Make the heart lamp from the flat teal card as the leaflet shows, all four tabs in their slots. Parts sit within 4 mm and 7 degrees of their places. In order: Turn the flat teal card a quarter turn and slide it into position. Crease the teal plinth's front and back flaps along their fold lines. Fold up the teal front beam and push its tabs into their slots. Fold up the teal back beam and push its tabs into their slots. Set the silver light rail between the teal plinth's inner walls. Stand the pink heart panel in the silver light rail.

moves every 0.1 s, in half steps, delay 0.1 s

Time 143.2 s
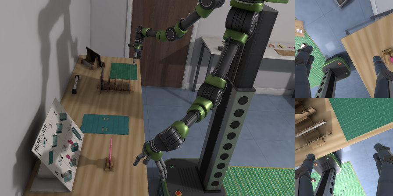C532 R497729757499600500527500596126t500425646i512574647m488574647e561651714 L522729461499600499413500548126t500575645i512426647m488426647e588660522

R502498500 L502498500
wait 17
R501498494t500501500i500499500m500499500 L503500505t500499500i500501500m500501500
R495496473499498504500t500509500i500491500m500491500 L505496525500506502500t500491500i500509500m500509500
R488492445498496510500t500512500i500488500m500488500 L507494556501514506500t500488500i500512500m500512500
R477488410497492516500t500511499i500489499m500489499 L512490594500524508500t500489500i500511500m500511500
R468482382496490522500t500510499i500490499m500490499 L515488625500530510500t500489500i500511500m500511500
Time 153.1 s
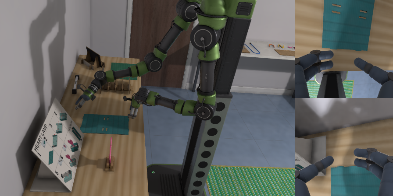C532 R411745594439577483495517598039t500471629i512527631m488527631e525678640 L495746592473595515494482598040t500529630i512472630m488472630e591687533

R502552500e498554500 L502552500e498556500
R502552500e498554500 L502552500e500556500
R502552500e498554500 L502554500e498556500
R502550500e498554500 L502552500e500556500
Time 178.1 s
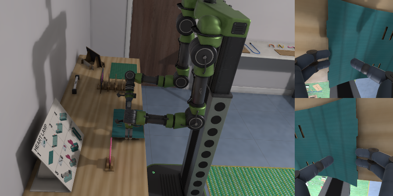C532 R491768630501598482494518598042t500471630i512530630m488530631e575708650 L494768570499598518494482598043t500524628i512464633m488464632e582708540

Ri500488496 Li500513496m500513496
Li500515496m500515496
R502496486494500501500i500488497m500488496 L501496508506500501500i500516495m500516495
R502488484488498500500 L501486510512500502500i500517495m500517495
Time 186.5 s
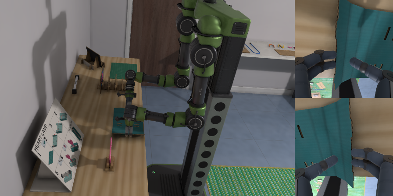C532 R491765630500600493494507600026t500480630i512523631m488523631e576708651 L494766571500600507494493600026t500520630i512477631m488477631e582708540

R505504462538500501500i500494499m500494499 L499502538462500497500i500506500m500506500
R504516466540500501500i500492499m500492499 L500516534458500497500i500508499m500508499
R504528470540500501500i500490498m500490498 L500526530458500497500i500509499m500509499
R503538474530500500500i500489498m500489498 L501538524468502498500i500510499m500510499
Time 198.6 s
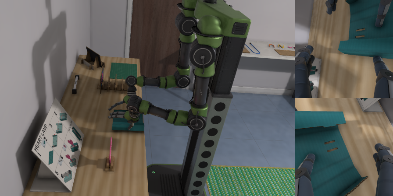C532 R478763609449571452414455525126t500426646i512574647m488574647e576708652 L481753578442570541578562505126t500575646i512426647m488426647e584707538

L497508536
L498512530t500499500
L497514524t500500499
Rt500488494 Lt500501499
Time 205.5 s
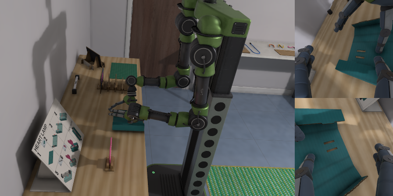C532 R477763610448570451414455526126t500425646i512574647m488574647e576708652 L480752588439553559577558526126t500577645i512426647m488426647e586707539

hold
Lt500499500
Rt500488493
hold
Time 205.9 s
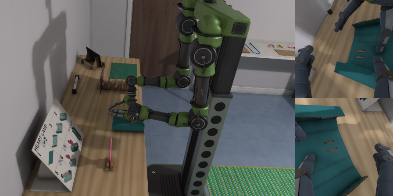C532 R477763609448570451414455526126t500425646i512574647m488574647e576708652 L480752588439553559577559526126t500575646i512426647m488426647e586707539

hold
L500484502494500499500
L499468504488500500500
L500450498484500500500
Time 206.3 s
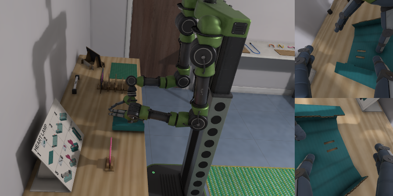C532 R477763609448570451415455526126t500425645i512574647m488574647e576708652 L480751588439554558577559525126t500575645i512426647m488426647e586707539

Rt500488495 L500444488484500500500
L501458462492500499500
L502478440504500501500
L503498428512500500500
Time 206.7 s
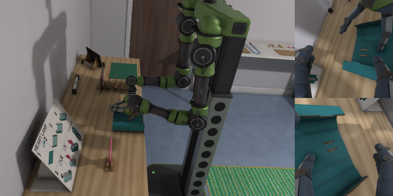C532 R477763609448570451415455526126t500425646i512574647m488574647e576707652 L480743585439558554577560521126t500575645i512426647m488426647e585707538

L505506430516500500500
L505512446512500500500
L503516464508500501500
hold
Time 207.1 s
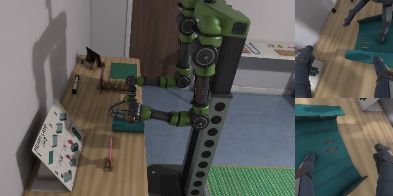C532 R477763609448570451414455526126t500425646i512574647m488574647e576708652 L481744575440554559577559525126t500575645i512426647m488426647e587707541

L501508492
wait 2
L500500500
hold
L500504500
Rt500488493 L501510496
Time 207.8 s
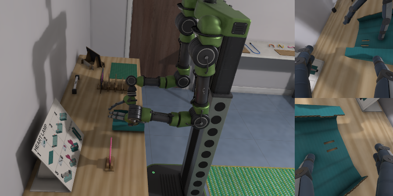C532 R477763609448570451414455526126t500425646i512574647m488574647e576708652 L481745573439553559577559526126t500575645i512426647m488426647e587707541

L501514496
L501514496
L500510500
L499506506
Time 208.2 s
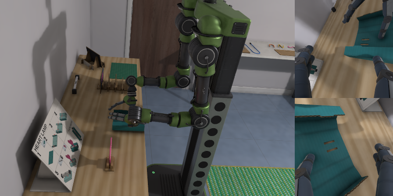C532 R477763609448570451414455526126t500425645i512574647m488574647e576708652 L481747573439553559577559526126t500575645i512426647m488426647e587707542

L499502510
L500502516
L500504518
L500508518
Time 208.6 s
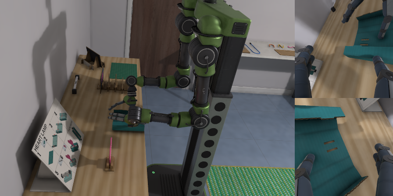C532 R478763609448570451415455526126t500425645i512574647m488574647e576707652 L481747574440553559577559526126t500575646i512426647m488426647e587707541

Rt500488495 L500510518t500501500
L498512516
L498510516
L498510512t500502499
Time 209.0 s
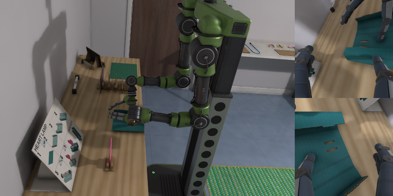C532 R478763609448570451415455526126t500425646i512574647m488574647e576707652 L481748577440553559577558526126t500574646i512426647m488426647e587707541

L498508514
Rt500488493 L499506520t500502499
L499506526
L498508530
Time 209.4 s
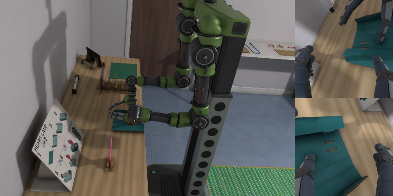C532 R478763609448570451414455526126t500425646i512574647m488574647e576708652 L481749579440553559577558526126t500575646i512426647m488426647e587707540

R506522499 L498512528t500502499
L499514524
L500514518
L500512514t500502499
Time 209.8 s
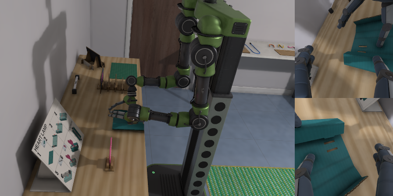C532 R478763609448570451414455526126t500425645i512574647m488574647e576708652 L480750583440554559577558526126t500575646i512426647m488426647e586707540

L501510510
hold
Lt500503499
L500504502
